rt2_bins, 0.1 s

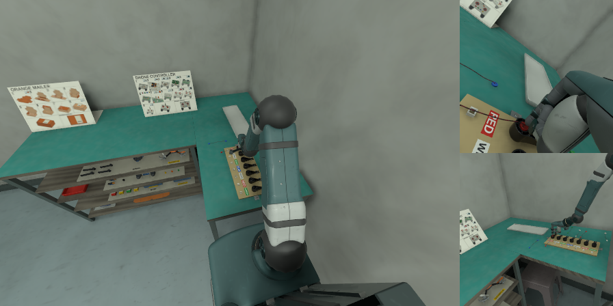R 650 -72 48, 35 1 -94, 91 -23 34, 0, tips 21 44 80, 17 48 125, 6 43 74. Base. Head -14 49. Camera 16 153 746, 64 -16 -75, -25 -97 0

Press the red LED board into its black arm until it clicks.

0 128 128 125 128 128 128 255 128 128 128 128 128 128 128 128 128 128 128 128 128 128
